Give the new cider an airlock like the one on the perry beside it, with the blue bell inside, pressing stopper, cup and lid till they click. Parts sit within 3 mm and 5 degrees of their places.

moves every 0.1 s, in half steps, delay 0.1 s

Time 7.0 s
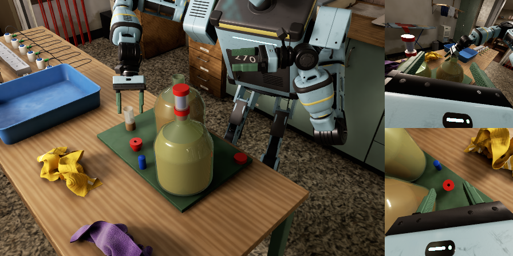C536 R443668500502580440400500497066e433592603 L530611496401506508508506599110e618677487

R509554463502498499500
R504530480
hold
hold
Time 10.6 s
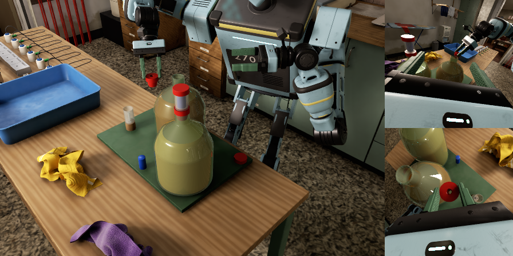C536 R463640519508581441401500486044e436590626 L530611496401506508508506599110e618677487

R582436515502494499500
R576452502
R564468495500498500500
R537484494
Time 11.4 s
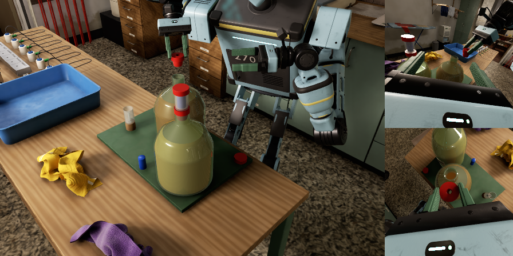C536 R486622523510581442402500482044e443574622 L530611496401506508508506599110e618677487

hold
hold
R502500471
R504500441
R505504436500498500500
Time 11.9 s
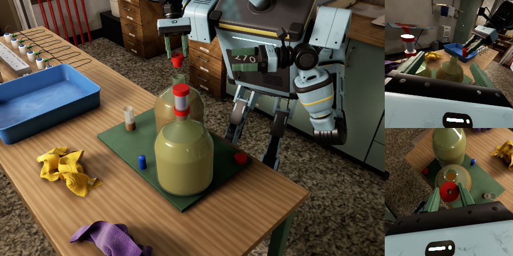C536 R486622521510581442402500482044e444572620 L530611496401506508508506599110e618677487

R504504447
R501506469
R500510485
R499514494
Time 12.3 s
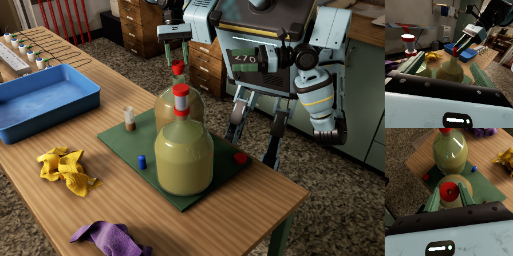C536 R487623509511581442402500481044e446566609 L530611496401506508508506599110e618677487

R501516497
R500520500
R500522500
R500522500e494508492
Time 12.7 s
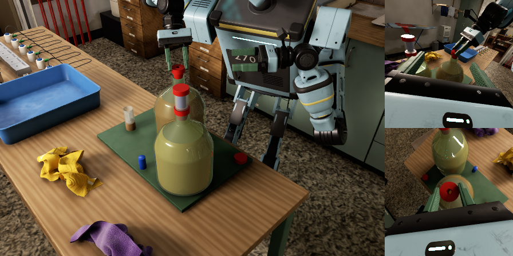C536 R487626508511581442402500481044e446566607 L530611496401506508508506599110e618677487

R503526501
R501528497502500499500
R500530496504500500500
R499536494507500501500
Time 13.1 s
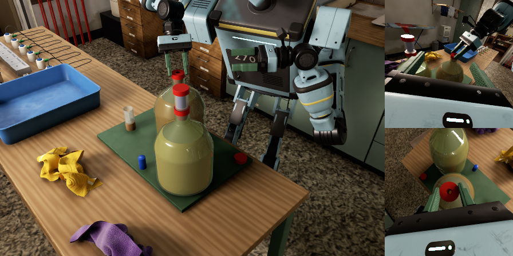C536 R487631509511581442402500482044e445567606 L530611496401506508508506599110e618677487

R499546494
R499548494
hold
R499544494509502500500
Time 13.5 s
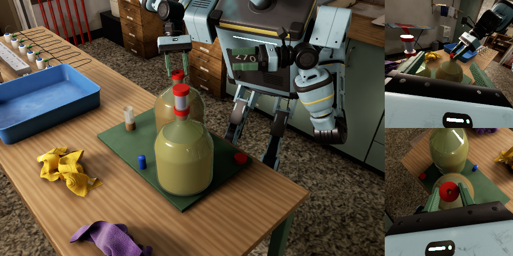C536 R487632508511581442402499481044e445567605 L530611497401506508508506599110e618677487

hold
R499540494
R500528496507502501500
R501516497503500501500
R500506500500500500500
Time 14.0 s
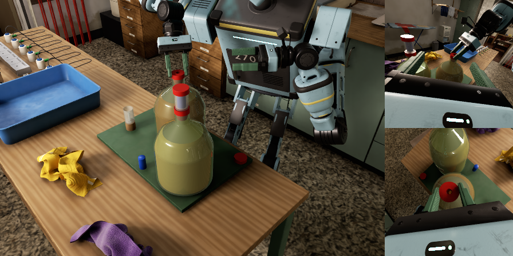C536 R487632508511581442402499481044e445567605 L530611496401506508508506599110e618677487

R500500500
R502498499
R502498499500500500518
hold
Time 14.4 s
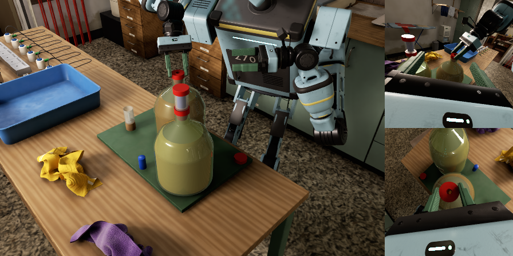C536 R487632508511581442402499481044e445567606 L530611496401506508508506599110e618677487

hold
hold
R499498503
R497490517
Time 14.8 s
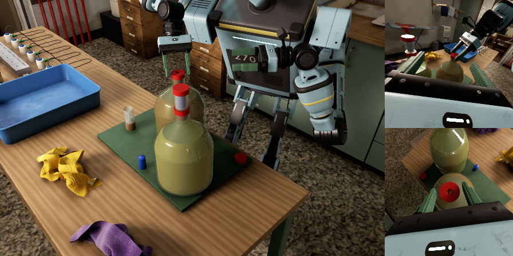C536 R487632508511581442402500481062e445567606 L530611496401506508508506599110e618677487

R491482533
R469484552498510501500
R447492562498522501500
R428510560498530501500
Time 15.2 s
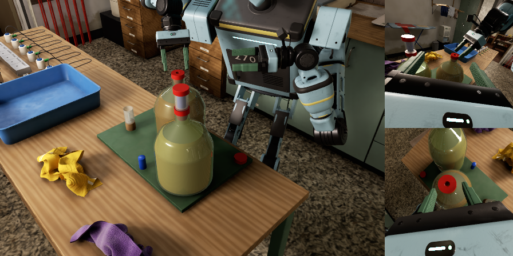C536 R485629513510581442402499482062e444571615 L530611496401506508508506599110e618677487

R414528548500532500500e474582567
R408542534500534500500
R407552523498534501500
R409560513498536501500
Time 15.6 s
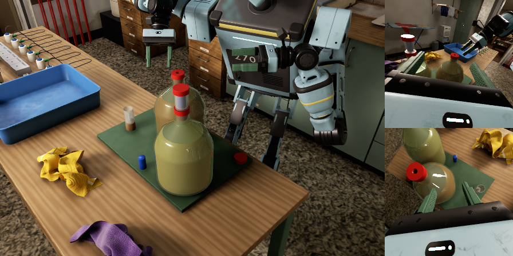C536 R466634526495580440400499507062e439587630 L530611496401506508508506599110e618677487

R414566505498536501500
R418570498498536501500
R424572493498538501500
R430574493498538501500
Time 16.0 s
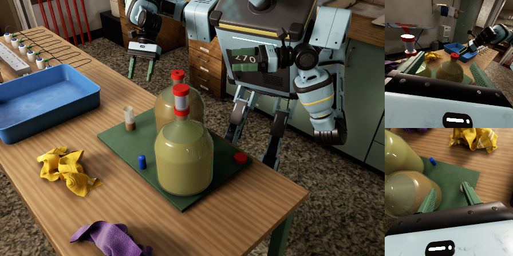C536 R450646527481579441405500530062e436600633 L530611496401506508508506599110e618677487

R440574495498534501500
R456566496498530501500
R475552498498522501500
R491530500499512503500
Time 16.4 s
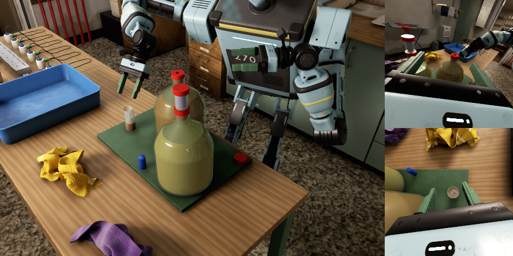C536 R435663526465578448417500556062e434598626 L530611496401506508508506599110e618677487

hold
R500500500500500500500
hold
hold
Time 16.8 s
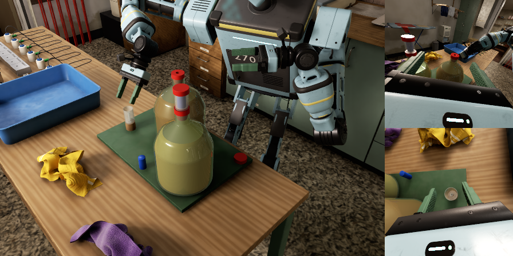C536 R434667526461577450420500561062e433597623 L530611496401506508508506599110e618677487

hold
hold
R503532501
R504564500
R502574499
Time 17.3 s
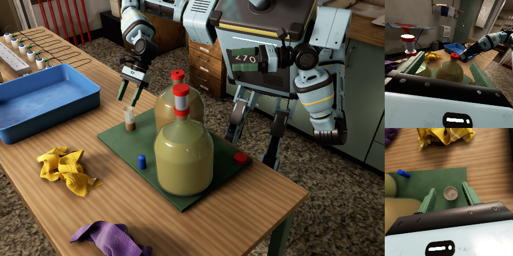C536 R434672526462577450420500560062e433598622 L530611496401506508508506599110e618677487

R500570500
R501554502
R501534502
R500518500
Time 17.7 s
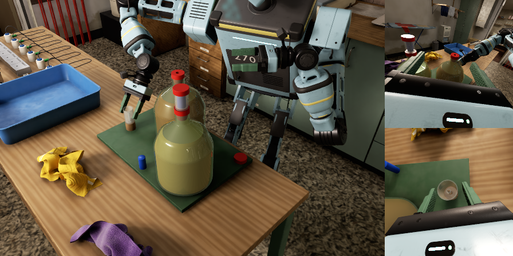C536 R434685526462577450420500560062e431602615 L530611496401506508508506599110e618677487

R500510500
hold
R500502500
R500500500500502500460
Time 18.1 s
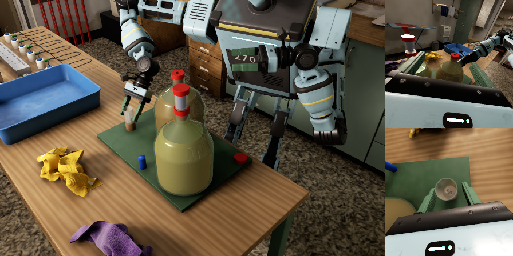C536 R434687526462577449420500560062e431603614 L530611496401506508508506599110e618677487

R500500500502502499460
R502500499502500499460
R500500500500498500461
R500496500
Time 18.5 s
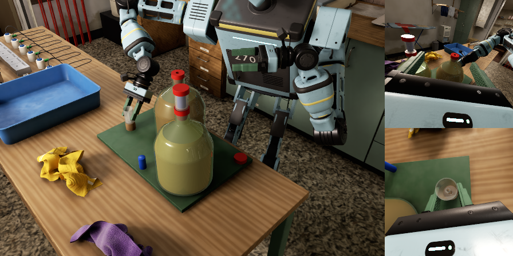C536 R434687526462578450421500561039e431603613 L530611496401506508508506599110e618677487

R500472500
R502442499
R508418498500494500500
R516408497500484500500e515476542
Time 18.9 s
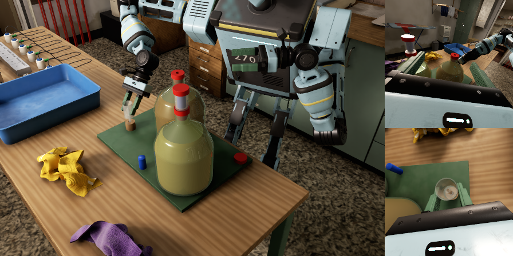C536 R434679526462578450420500560039e431601617 L530611496401506508508506599110e618677487

R533408496500478500500
R548412493500474500500
R556416492500474500500
R559418490500474500500
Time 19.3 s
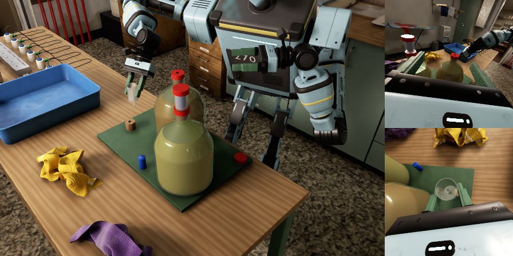C536 R443659525472578444411500545038e434596626 L530611496401506508508506599110e618677487

R563418493500472500500
R564420495500472500500
R565422498500474500500
R568424499502474499500
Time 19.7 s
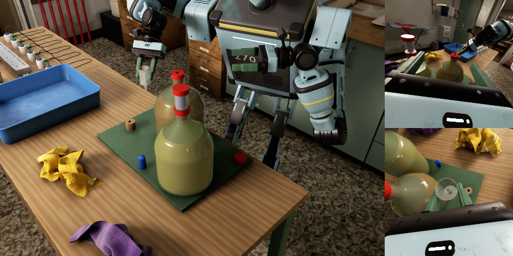C536 R455643524482577439404500528038e438589628 L530611496401506508508506599110e618677487

R570426503502474499500
R571428507499474498500
R574430512499474498500
R574434517500476500500
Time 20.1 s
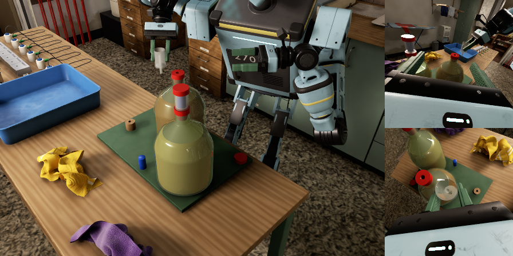C536 R470626524494578437400500509038e442580629 L530611496401506508508506599110e618677487

R562446515500480500500
R548460513499484498500
R525480506
R507494501
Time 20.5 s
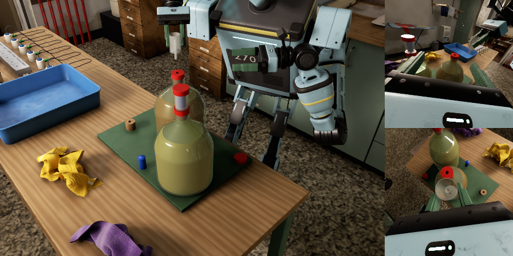C536 R484614528504578437400499493038e445575630 L530611496401506508508506599110e618677487

R499500498500498500500
hold
R500500500
hold
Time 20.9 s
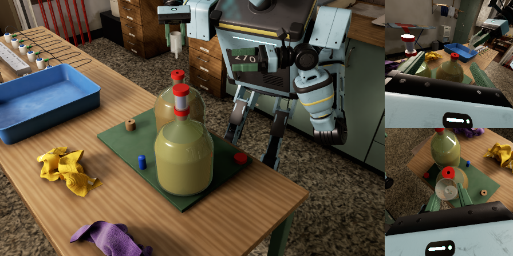C536 R485613528505578437400500491038e445574630 L530611496401506508508506599110e618677487

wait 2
R502500462
R507502424
R510504416
R507504430
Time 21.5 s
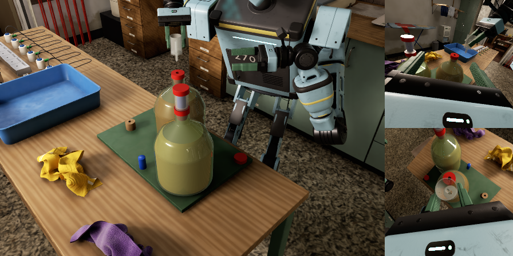C536 R486613523505578437400500492038e448567623 L530611496401506508508506599110e618677487

R504508456
R501512478
R500514491
R500518496
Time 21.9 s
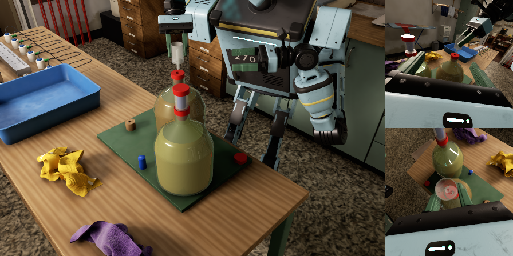C536 R487615510505578437400500491038e451561613 L530611496401506508508506599110e618677487

R500524500
R500530500
R501534502e493508490
R500534500502500499500
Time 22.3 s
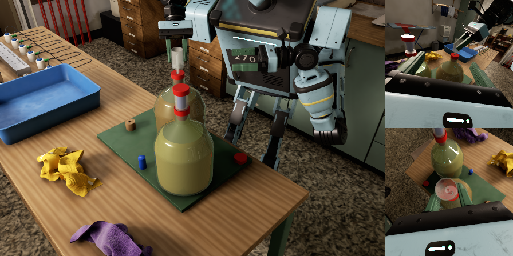C536 R487620509505577437400499492038e451561611 L530611496401506508508506599110e618677487

R500532500504500498500
R501530497504500500500
R498540496507500501500
R498552496511500499500
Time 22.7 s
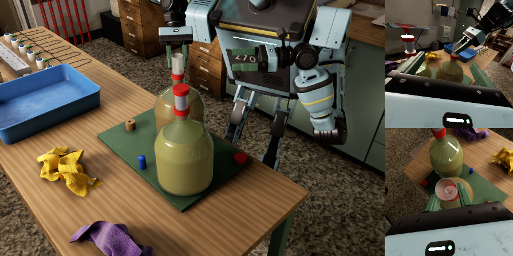C536 R487624509505577437400499492038e450562609 L530611496401506508508506599110e618677487

R500552496
R500552496
hold
hold
R498534496506500499500
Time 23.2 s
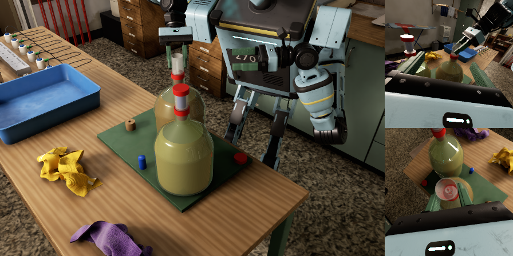C536 R487625509505577437400500492038e450562609 L530611497401506508508506599110e618677487

R499518498504500500500
R500508500503500501500
R500500500500500500500
hold
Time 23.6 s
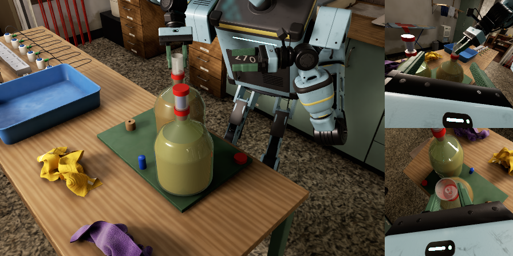C536 R487625509505577437400500492038e450562610 L530611496401506508508506599110e618677487

R500498500500500500517
hold
hold
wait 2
R500500500
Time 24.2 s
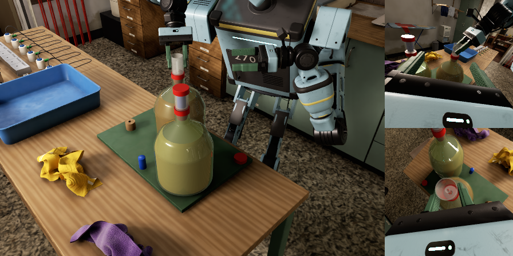C536 R487624509505577437400500492048e450562610 L530611496401506508508506599110e618677487

R499500503
R498496519
R494492540
R477492559500498500500
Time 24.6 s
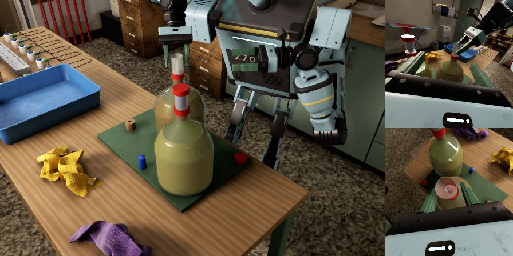C536 R486624510505577437400500492055e449563612 L530611496401506508508506599110e618677487

R457496564500496500490
R434518537500494500500
R417538501500494500500
R419552469500494500500
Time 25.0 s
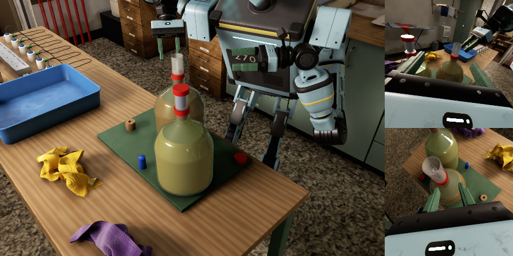C536 R478624522507577436401500489045e442577627 L530611496401506508508506599110e618677487

R434560447500494500500
R449564433498494501500
R461566425498494501500
R471566423498492501500
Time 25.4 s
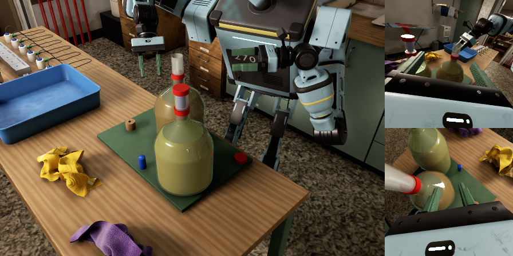C536 R463637511511576436401500484045e438583620 L530611496401506508508506599110e618677487

R479568422497492499500
R484568422497494499500
R487570420498494501500
R492570420497494499500
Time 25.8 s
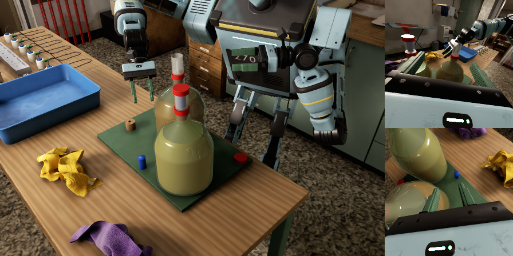C536 R457652494514576436402500478045e436583601 L530611496401507508508506599110e618677487

R494572421497494499500
R495574423497492499500
R497574427497492499500
R496566440498494501500
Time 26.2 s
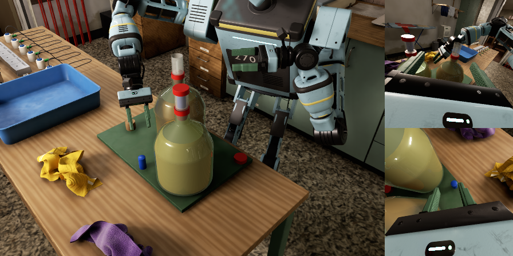C536 R455668477518575437404500473045e436593581 L530611496401506508508506599110e618677487

R500552456
R502528475497498499500
hold
hold
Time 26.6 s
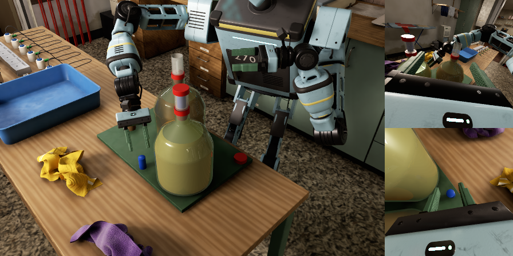C536 R454679468520575437405500470045e437604572 L530611496401506508508506599110e618677487

hold
hold
hold
hold
R504524500
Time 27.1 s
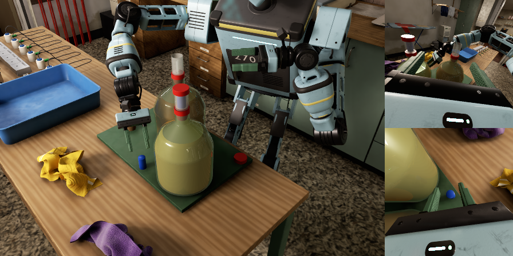C536 R454679468520574436405500470045e437604572 L530611496401506508508506599110e618677487

R508548503
R503550503e501524493
R500534500e500520496
R500520500e500514496
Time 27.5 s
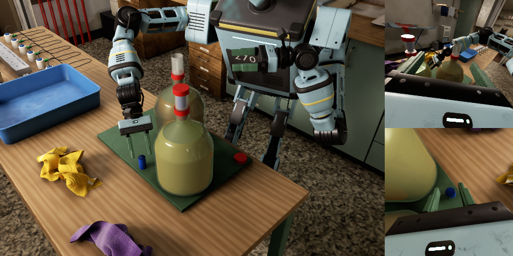C536 R455687468520574436405500470045e437607570 L530611496401506508508506599110e618677487

R502512499e501506497
Re500504500
hold
hold
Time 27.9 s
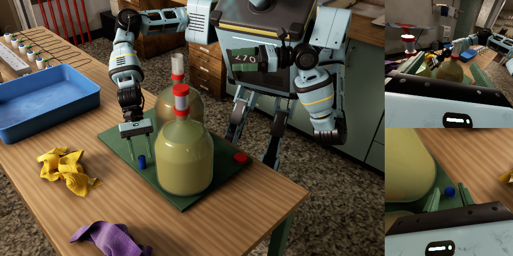C536 R455690468520574436405500470045e437609569 L530611496401506508508506599110e618677487

hold
R500500500
hold
hold
R500500500500500500476
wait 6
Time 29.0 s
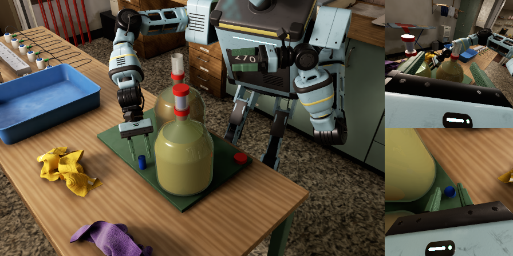C536 R455690468520574436405500470033e437610569 L530611496401506508508506599110e618677487

hold
R500492500 L498514490502496495460
R500476500500500500496 L493538475503492488460
R502452508500502500500 L489562463506486480462
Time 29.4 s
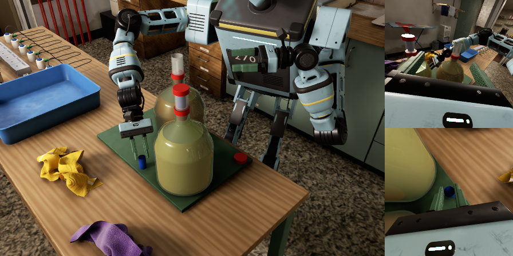C536 R455689468520574436405500470025e437609569 L530612495401508507507505600104e619677487

R503428521500504500500 L491580458508482474500
R505410535500506500500 L496588458507482472500
R507408548500506500500e499426555 L500594462506480471500
R506410557500506500500e499434569 L507594468508480470500
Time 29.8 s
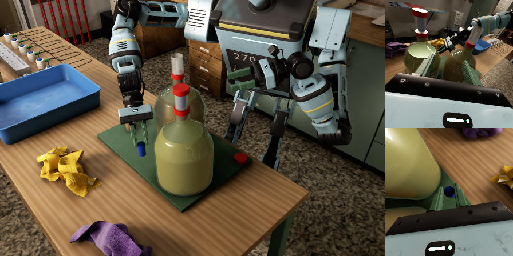C536 R456677471519574435404500472025e437596575 L528626487403523497497501600066e624679489

R504416562502506499500 L514594474508480470500
R504416566502506499500 L519594480506480471500
R505418568502506499500 L525596486509480472500
R507418567500504500500 L526594490509480472500
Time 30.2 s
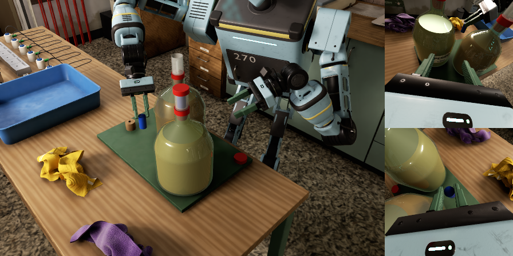C536 R457657484516574435403500477025e437583592 L530647480412544485482497598066e629682492

R510418568500504500500 L527592492508480470500
R511418567502506499500 L528590494506480471500
R516418568502506499500 L528590494506480471500
R525420563503506501500e508504574 L522582494507482472500
